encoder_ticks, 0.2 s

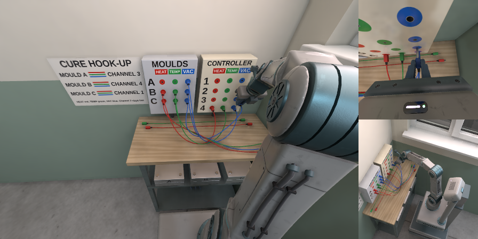R joints 25 5 -2 105 20 44 -37, 544 -187 171, 52 0 -86, -1 -100 -1, 13. Torso joints 319. Base. Camera 8 146 539, 76 -4 -65, -6 -100 0
2328,2107,2021,3237,2274,2547,1623,13,319,0,0,2048

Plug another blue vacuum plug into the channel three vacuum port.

2321,2130,2025,3211,2272,2542,1635,0,319,0,0,2048
